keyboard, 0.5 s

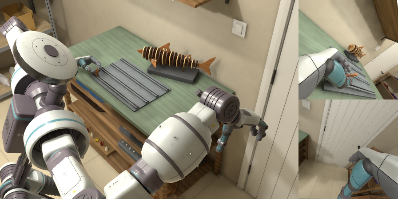R 270 844 762, 0 100 0, 91 0 41, 119, tips 21 -14 152, 30 130 154, 6 130 155. L -383 1287 1804, 69 16 -71, -72 1 -70, 19, tips 21 -38 153, 30 -77 155, 6 -78 154. Base. Camera 1360, -2 65 76, 100 3 0

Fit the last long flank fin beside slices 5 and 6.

L> d5 f6 s6 x14 thumb 0 -4 0 index 0 9 -1 middle 0 6 0
